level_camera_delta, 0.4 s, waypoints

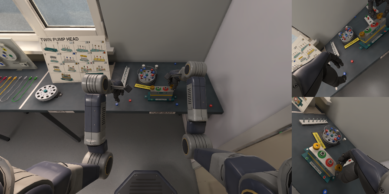R 156 524 492, 0 100 0, -24 0 97, 19, tips 15 29 124, 24 63 126, 7 63 125, -10 42 56, -22 42 51. L -140 503 394, -1 100 -1, -14 -1 -99, 31, tips 15 -24 124, 24 -70 125, 6 -70 125, -10 -40 66, -22 -39 59. Base. Head 0 52. Camera 636, 0 79 61, 100 0 0

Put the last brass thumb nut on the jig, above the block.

R500506500500500500486t501510497i499494498m500496498r500500500l501500500 L500500500500500500501t500500500i500500500m500500500r499501500l500500500 B500500500
